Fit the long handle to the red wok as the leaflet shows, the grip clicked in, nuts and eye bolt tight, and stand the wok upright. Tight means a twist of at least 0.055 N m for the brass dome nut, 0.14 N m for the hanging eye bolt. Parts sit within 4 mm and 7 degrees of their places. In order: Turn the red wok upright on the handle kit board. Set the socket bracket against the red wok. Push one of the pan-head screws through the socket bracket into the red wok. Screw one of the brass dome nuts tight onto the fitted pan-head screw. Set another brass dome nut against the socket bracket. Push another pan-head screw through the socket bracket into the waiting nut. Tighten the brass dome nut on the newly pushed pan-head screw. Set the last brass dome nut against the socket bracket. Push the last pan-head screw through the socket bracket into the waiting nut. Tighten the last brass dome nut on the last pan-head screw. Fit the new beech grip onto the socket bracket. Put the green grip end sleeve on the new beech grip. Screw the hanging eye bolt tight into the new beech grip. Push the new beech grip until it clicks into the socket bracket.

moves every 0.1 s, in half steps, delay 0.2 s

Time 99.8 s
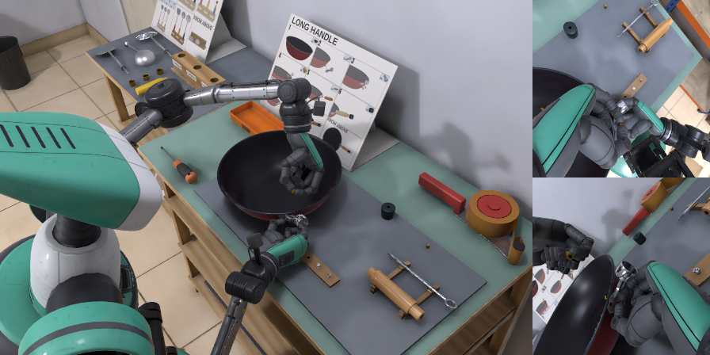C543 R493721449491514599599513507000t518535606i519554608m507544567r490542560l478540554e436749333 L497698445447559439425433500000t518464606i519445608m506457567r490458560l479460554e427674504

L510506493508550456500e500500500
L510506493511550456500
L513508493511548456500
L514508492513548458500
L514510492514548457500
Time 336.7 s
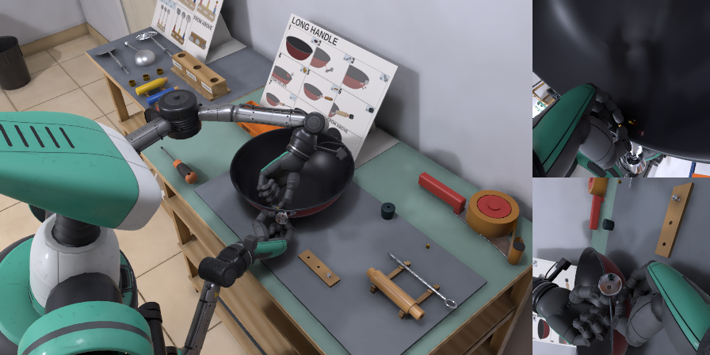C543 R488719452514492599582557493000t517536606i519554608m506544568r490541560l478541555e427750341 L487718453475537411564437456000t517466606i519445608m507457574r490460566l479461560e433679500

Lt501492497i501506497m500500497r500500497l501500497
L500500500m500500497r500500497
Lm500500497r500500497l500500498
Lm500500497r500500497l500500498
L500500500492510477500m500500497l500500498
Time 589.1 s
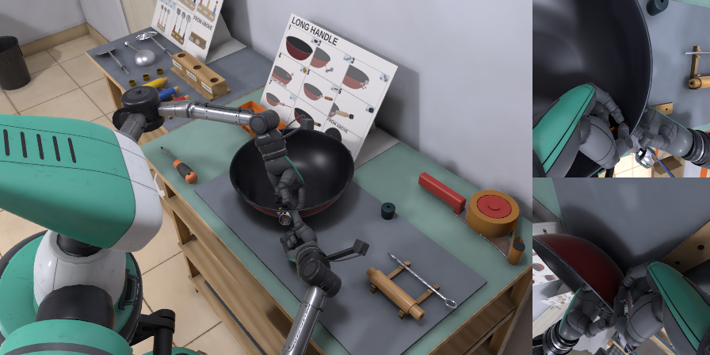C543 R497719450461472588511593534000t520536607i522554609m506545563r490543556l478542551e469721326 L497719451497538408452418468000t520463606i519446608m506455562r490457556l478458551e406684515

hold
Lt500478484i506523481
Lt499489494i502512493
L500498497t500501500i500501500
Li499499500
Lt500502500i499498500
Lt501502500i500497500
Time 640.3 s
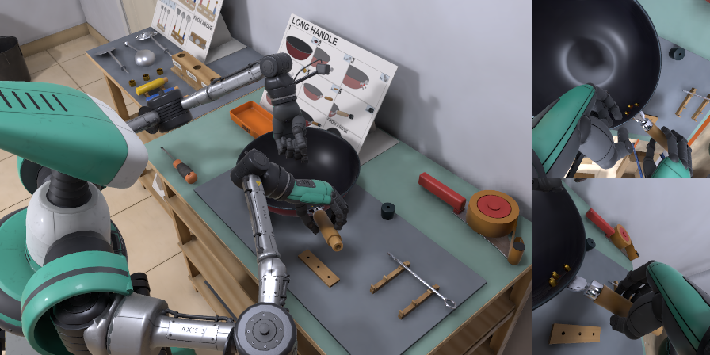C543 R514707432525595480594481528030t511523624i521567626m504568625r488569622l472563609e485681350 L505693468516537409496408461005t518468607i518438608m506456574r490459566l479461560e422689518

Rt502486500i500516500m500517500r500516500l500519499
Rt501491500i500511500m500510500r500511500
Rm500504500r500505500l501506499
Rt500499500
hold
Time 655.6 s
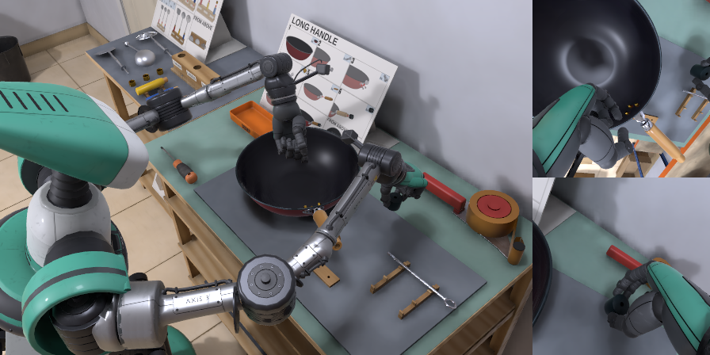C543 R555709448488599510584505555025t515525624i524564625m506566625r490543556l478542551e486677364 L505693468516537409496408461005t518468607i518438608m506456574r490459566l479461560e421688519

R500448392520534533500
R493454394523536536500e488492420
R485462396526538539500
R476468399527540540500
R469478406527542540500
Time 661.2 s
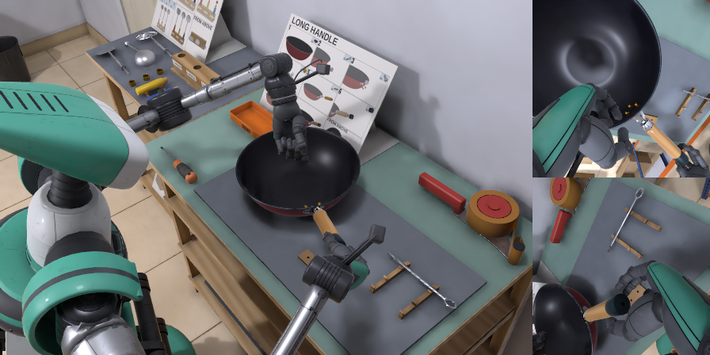C543 R519700410479531593562578488044t515518624i524576625m506576625r490541564l478539558e458682305 L505693468516538409496408461005t518468607i518438608m506456574r490459566l479461560e421688519

R513480438499498499500
R512482437496494496500r500500501
R510492447490486487500
R505504459484474477500
R505516473475464468500
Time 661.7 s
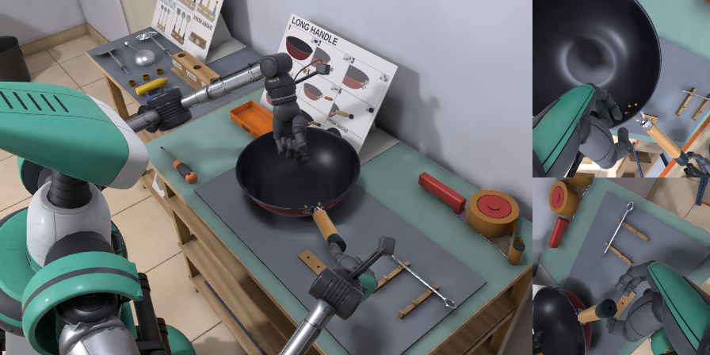C543 R522697398477534591564576488044t515518624i524576625m506576625r490540566l479539559e453679301 L505693468516537409496408461005t518468607i518438608m506456574r490459566l479461560e421688519

R508524485470458462500
R516528496467456459500
R527530508466456458500
R536530518467454457500
R546530525469454458500
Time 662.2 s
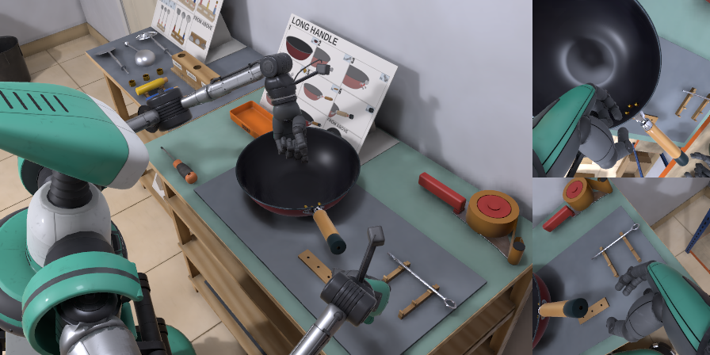C543 R523703392465560571585553498044t515518624i524576625m506576625r490540566l479539559e456680303 L505693468516538409496408461005t518468607i518438608m506456574r490459566l479461560e421688519

R556530533469456458500
R564530539467456457500e552506558
R574530546467456457500
R583530553469456458500
R592532562469458458500
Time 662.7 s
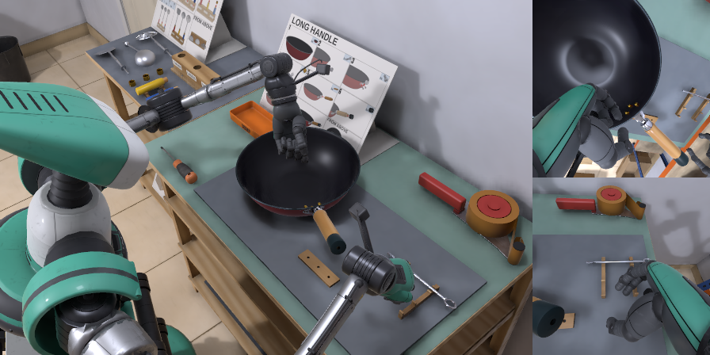C543 R537712397471590534594521526044t515518624i524576625m506576625r490540566l479539559e469684315 L505693468516538409496408461005t518468607i518438608m506456574r490459566l479461560e421688519

R600530568469458458500
R579524555477468467500
R537512528489484483500
R508502506
hold
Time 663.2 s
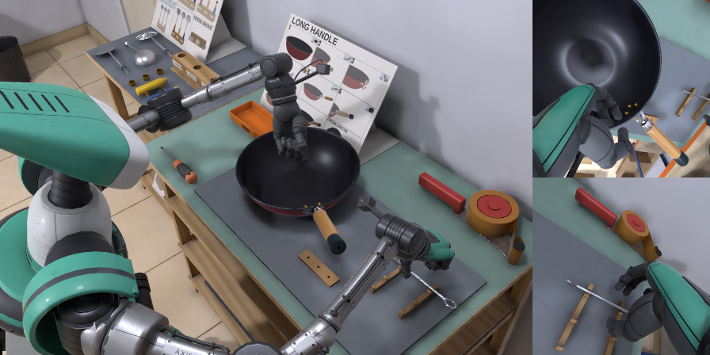C543 R561720411497600501582502558044t515518624i524576625m506576625r490540566l479539559e482686339 L506693468516538409496408461005t518468607i518438608m506456574r490459566l479461560e421688519

hold
hold
hold
hold
hold
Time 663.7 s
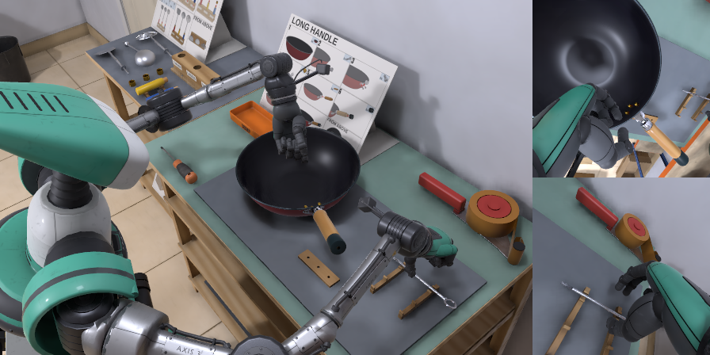C543 R562721412500600500581500559044t515518624i524576625m506576625r490540566l479539559e482686340 L505693468516537409496408461005t518468607i518438608m506456574r490459566l479461560e421688519

hold
hold
hold
hold
hold
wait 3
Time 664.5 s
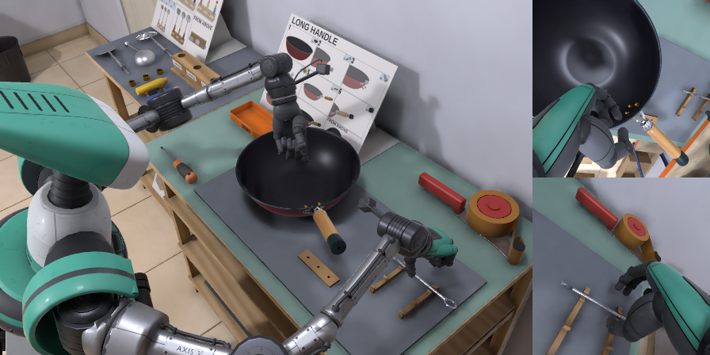C543 R562721412500600500581500559044t515518624i524576625m506576625r490540566l479539559e482686340 L505693468516537409496408461005t518468607i518438608m506456574r490459566l479461560e421688519

hold
hold
hold
hold
hold
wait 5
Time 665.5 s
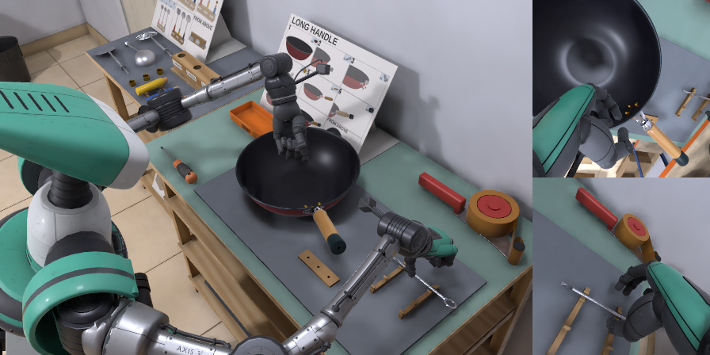C543 R562721412500600500581500559044t515518624i524576625m506576625r490540566l479539559e482686340 L505693468516538409496408461005t518468607i518438608m506456574r490459566l479461560e421688519

hold
hold
hold
hold
hold
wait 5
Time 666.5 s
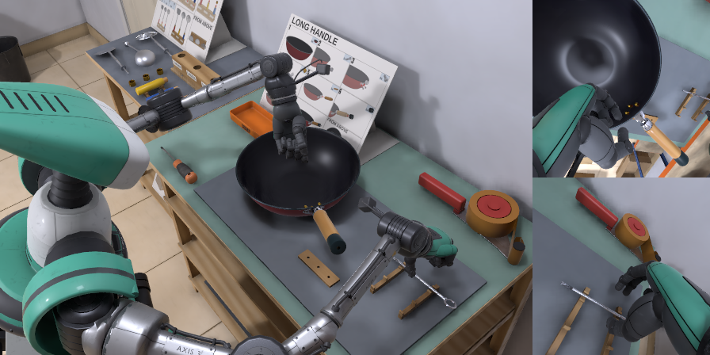C543 R562721412500600500581500559044t515518624i524576625m506576625r490540566l479539559e482686340 L505693468516538409496408461005t518468607i518438608m506456574r490459566l479461560e421688519

hold
hold
hold
hold
hold
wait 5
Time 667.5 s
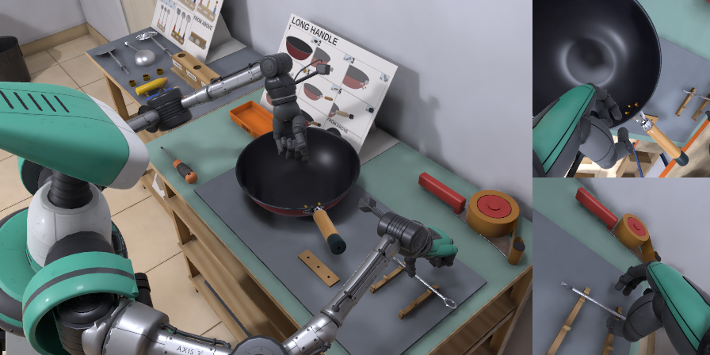C543 R562721412500600500581500559044t515518624i524576625m506576625r490540566l479539559e482686340 L505693468516537409496408461005t518468607i518438608m506456574r490459566l479461560e421688519

hold
hold
hold
hold
hold
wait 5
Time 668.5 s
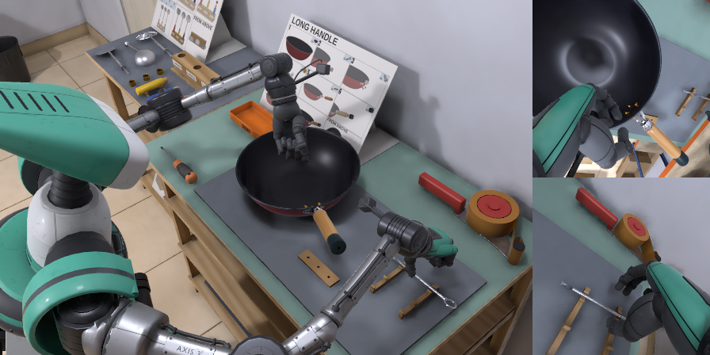C543 R562721412500600500581500559044t515518624i524576625m506576625r490540566l479539559e482686340 L505693468516537409496408461005t518468607i518438608m506456574r490459566l479461560e421688519

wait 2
R500518500t500503500i500496500m500497500
R500538503500502500500t500509500i500491500m500491500
R500542503t500501500i500499500m500499500
R500534503t501506500i499498500m500498500r500500498l500500499e497506497
R499528501t500501500i500496500m500497500r500500499l500499500
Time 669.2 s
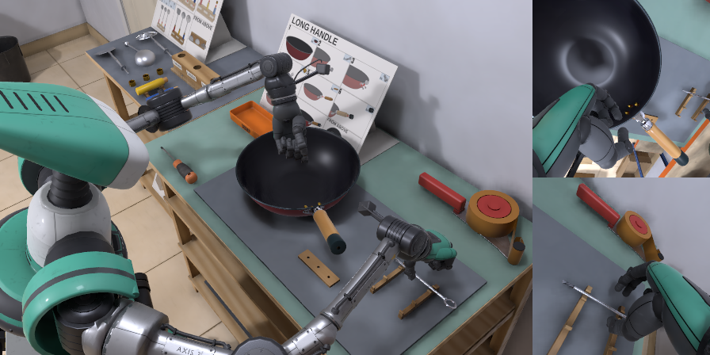C543 R562726412500600500581500558033t515522624i524571625m506571625r490540566l479539559e482689340 L505693468516538409496408461005t518468607i518438608m506456574r490459566l479461560e421688519

R499522499t500503500i500495500r500499500
R499514499t500503500i500495500m500495500r500500501l500500501
hold
Rt500503500
Ri500499500m500499500
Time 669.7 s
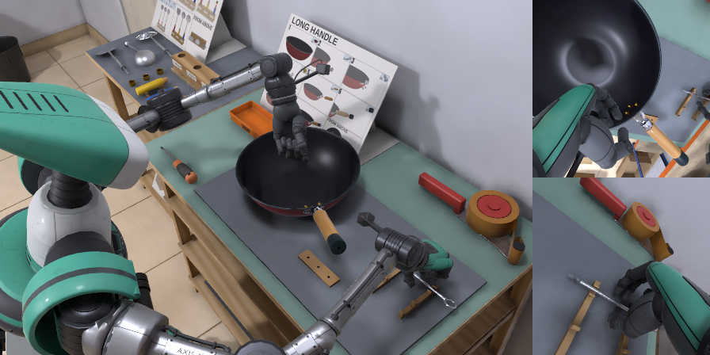C543 R562732412500600500581500558027t515525624i524567625m506567625r490540566l479539559e482690340 L505693468516538409496408461005t518468607i518438608m506456574r490459566l479461560e421688519

Rt500500501i500498500m500498500
Rt500503500i500495500m500495500
Rt500504500
Rt500505500i500495500m500495500
Rt500504500i500495500m500495500
Rt500504500i500495500m500495500
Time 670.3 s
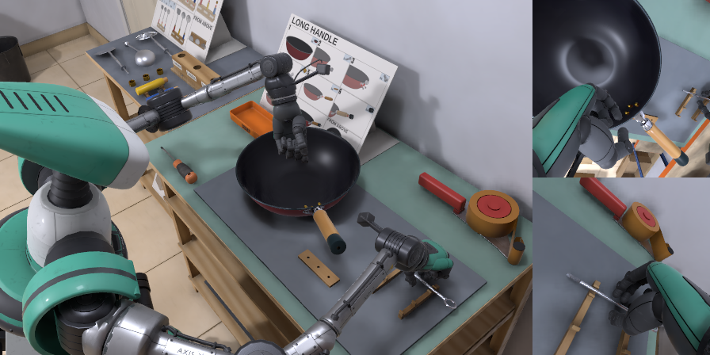C543 R562732412500600500581500558016t515530624i523561625m506561625r490540566l478539560e482690340 L505693468516537409496408461005t518468607i518438608m506456574r490459566l479461560e421688519

Rt500504500i500495500m500495500
Rt499504500i500495500m500495500
Rt499504500i500495500m500495500
Rm501500500
Rt501504499i499498499m500499499r500500499l500500499
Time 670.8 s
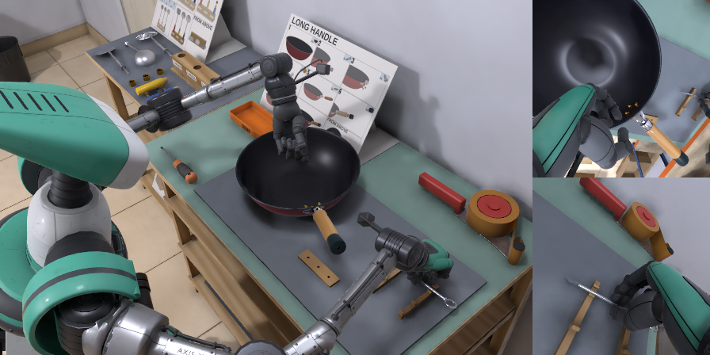C543 R562732412500600500581500558004t515535624i524554626m506555626r490540566l478539560e482690340 L505693468516537409496408461005t518468607i518438608m506456574r490459566l479461560e421688519

Rt501509497i499497498m500497498r500500497l501500497
Rm499496498
Rt501509497i499495498m499494498r500500497l501501497
Ri499494498r500500497l501500497
Rl500500498
